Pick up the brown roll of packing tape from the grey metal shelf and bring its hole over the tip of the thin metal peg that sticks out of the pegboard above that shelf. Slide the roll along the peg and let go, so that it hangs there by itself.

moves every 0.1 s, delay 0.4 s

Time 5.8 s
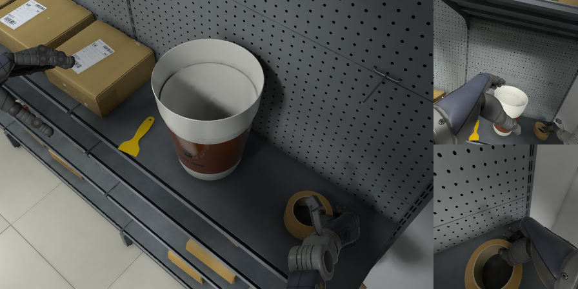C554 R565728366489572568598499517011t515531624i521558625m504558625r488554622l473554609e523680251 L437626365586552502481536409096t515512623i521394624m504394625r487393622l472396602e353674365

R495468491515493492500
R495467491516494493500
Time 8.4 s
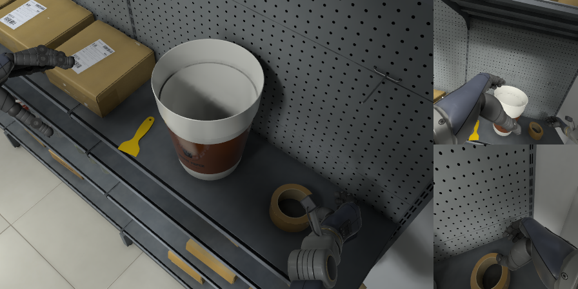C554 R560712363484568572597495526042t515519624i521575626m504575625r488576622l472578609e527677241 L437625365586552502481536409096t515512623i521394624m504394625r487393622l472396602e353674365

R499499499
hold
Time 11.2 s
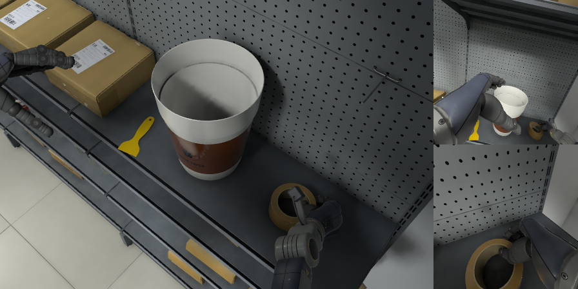C554 R557733374484572567597500524011t515533625i521559626m504559625r487555622l472553609e521680258 L437626365586552502481536409096t515512623i521394624m504394625r487393622l472396602e353674365

R498466489515493493500
R497467489516493493500
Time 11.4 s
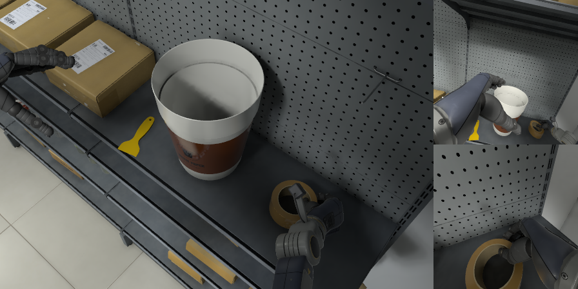C554 R557727373484572568597499525011t515533625i521559626m504559625r487555622l472553609e523679256 L437626365586552502481536409096t515512623i521394624m504394625r487393622l472396602e353674365

R498467488516495493500
R498467488516496494500
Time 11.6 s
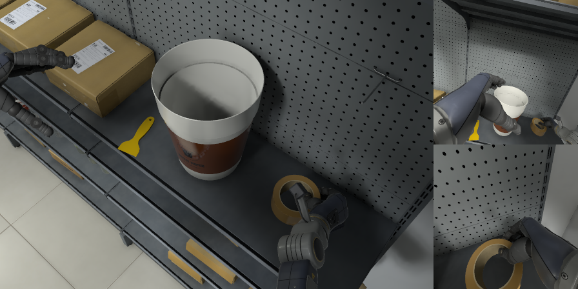C554 R557718371484568571596493528011t515533625i521559626m504559625r487555622l472553609e525678250 L437626365586552502481536409096t515512623i521394624m504394625r487393622l472396602e353674365

R497466487517497494500
R497466487517498494500
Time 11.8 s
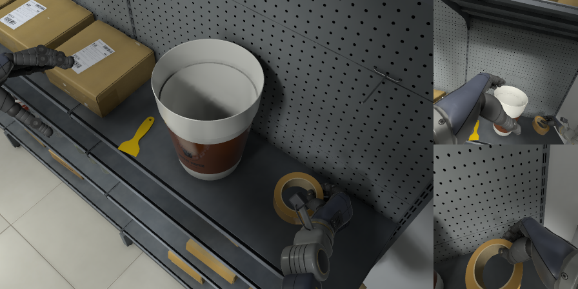C554 R556710369483561578593484532011t515533625i521559626m504559625r487555622l472553609e524680244 L437625365586552502481536409096t515512623i521394624m504394625r487393622l472396602e353674365

R498466487517499494500
R498466488517500494500
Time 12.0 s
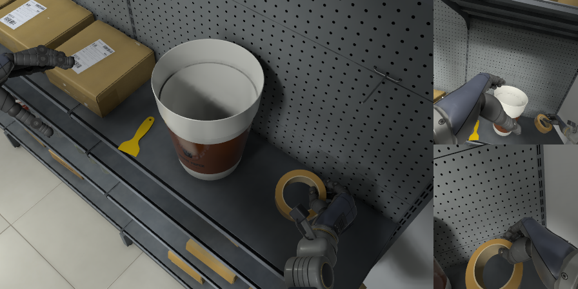C554 R556702367483552584591475533011t515533625i521559626m504559625r487555622l472553609e522684239 L437625365586552502481536409096t515512623i521394624m504394625r487393622l472396602e353674365

R498467488517501494500
R498467489517503495500
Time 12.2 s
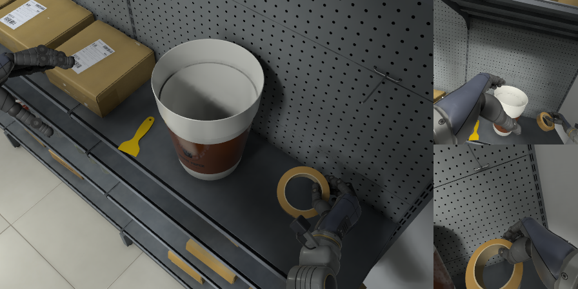C554 R556694365483541590589467532011t515533625i521559626m504559625r487555622l472553609e519688236 L437625365586552502481536409096t515512623i521394624m504394625r487393622l472396602e353674365

R498466489517504495500
R498467490517505494500m501495498r501494497
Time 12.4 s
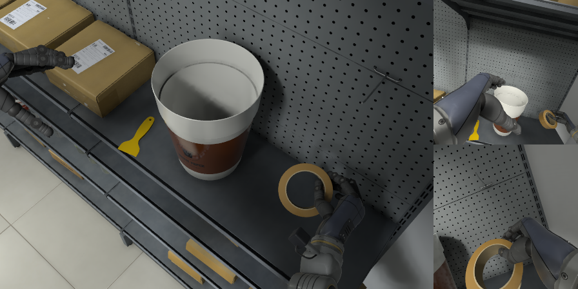C554 R556687362484530594587459528011t515533625i521559626m504559625r487555622l472553609e515692234 L437625365586552502481536409096t515512623i521394624m504394625r487393622l472396602e353674365

R499468491516506494500
R499469491516507494500
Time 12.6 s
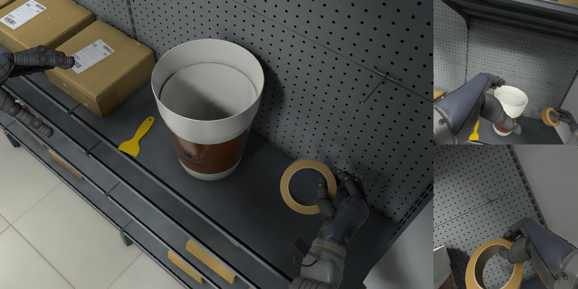C554 R555679360486519597585452521011t515533625i521559626m504559625r487555622l472553609e511696234 L437625365586552502481536409096t515512623i521394624m504394625r487393622l472396602e353674365

R500469492516507494500
R501470494515508494500
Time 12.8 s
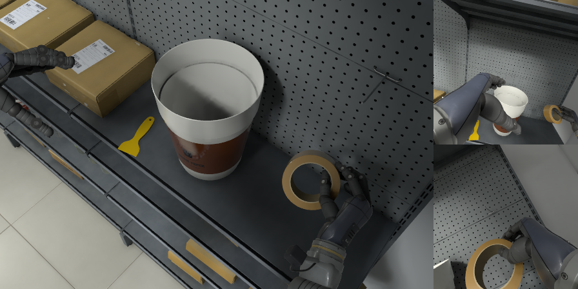C554 R555671358490506599583446512011t515533625i521559626m504559625r487555622l472553609e505701237 L437625365586552502481536409096t515512623i521394624m504394625r487393622l472396602e353674365

R503469496514509494500
R503470498514510494500
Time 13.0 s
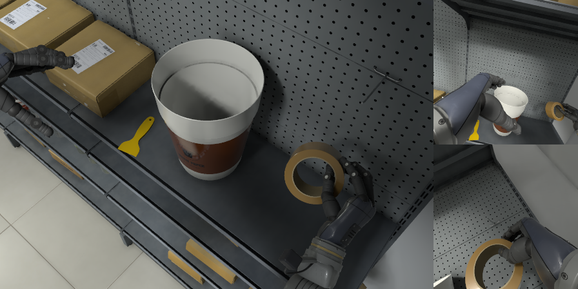C554 R555663356494495600581441502011t515533625i521559626m504559625r488554622l472553609e500704241 L437625365586552502481536409096t515512623i521394624m504394625r487393622l472396602e353674365

R504472500513510494500
R505474503511509495500
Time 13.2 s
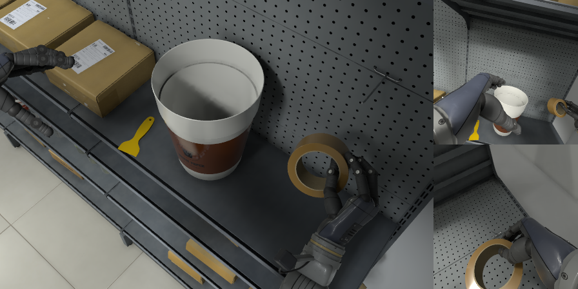C554 R556656354499483599578438490011t515533625i521559626m504559625r488554622l472553609e495706247 L437625365586552502481536409096t515512623i521394624m504394625r487393622l472396602e353674365

R505478504507507496500
R504485504504504497500
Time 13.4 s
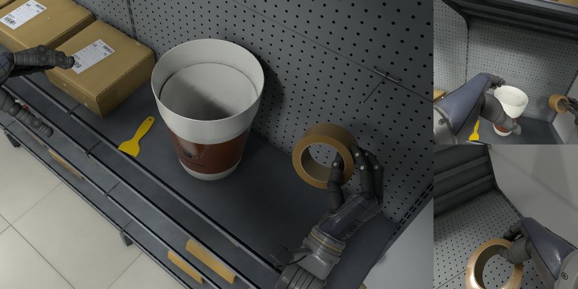C554 R557649354505472596574436478011t515533625i521559626m504559625r488554622l472553609e493706252 L437625365586552502481536409096t515512623i521394624m504394625r487393622l472396602e353674365

R502491502
hold
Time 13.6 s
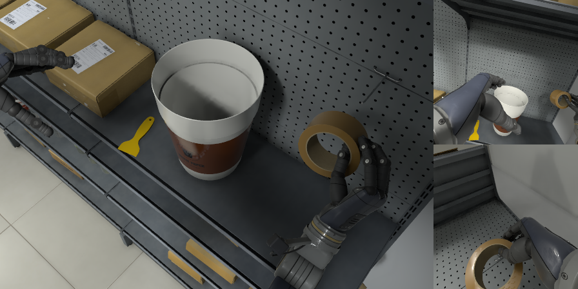C554 R558643354510463592568435466011t515533625i521559626m504559625r488554622l472553609e492705258 L437625365586552502481536409096t515512623i521394624m504394625r487393622l472396602e353674365

R500498498501500500500
hold
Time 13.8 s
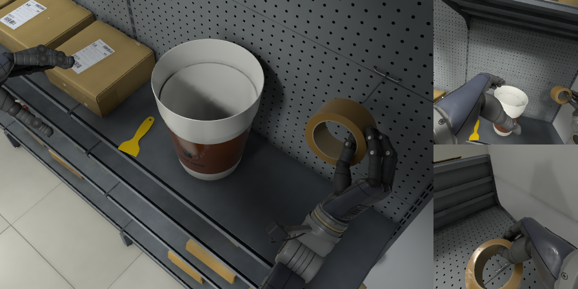C554 R559638355514457589564435459011t515533625i521559626m504559625r488554622l472553609e493703263 L437626365586552502481536409096t515512623i521394624m504394625r487393622l472396602e353674365

hold
hold
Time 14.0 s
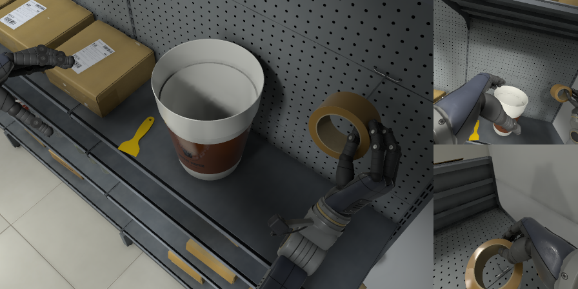C554 R560636356515455588563435457011t515533625i521559626m504559625r488554622l472553609e494701265 L437626365586552502481536409096t515512623i521394624m504394625r487393622l472396602e353674365

hold
hold
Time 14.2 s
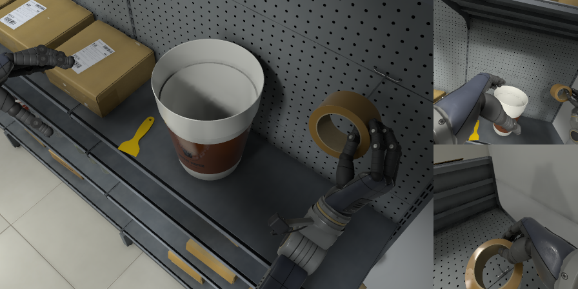C554 R560636356515455588563435456011t515533625i521559626m504559625r488554622l472553609e494701265 L437625365586552502481536409096t515512623i521394624m504394625r487393622l472396602e353674365

R500499497
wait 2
R502500503
